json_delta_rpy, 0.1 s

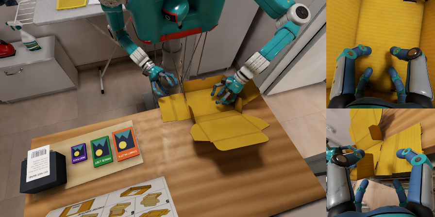R 332 -136 48, 85 43 -29, -26 -13 -96, 80, tips 0 -47 123, 46 0 123, 0 46 123, -46 0 123. L 443 75 27, 4 -53 -85, -69 -63 36, 52, tips 0 32 123, 32 0 123, 0 -33 123, -32 0 123. Base. Camera 781 -302 708, -47 14 -87, 30 95 -1

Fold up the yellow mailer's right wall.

{"right": {"position": {"x": 11.9, "y": -1.4, "z": -1.9}}, "left": {"grip": 0.56, "middle": {"middle_x": 0.0, "middle_y": 1.0, "middle_z": 1.0}}}
